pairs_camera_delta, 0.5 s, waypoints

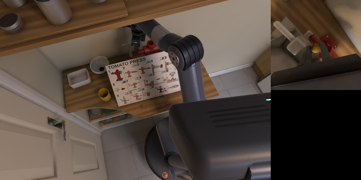R 7 -257 950, -4 41 91, 17 -89 42, 26. Base. Camera 974, -7 -40 -91

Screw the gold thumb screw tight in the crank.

position x=+1 y=+0 z=+1 rotation rx=-2.1 ry=+15.6 rz=+32.2 grip=+15 | base forward=+0 left=+0 turn_left=+0.0
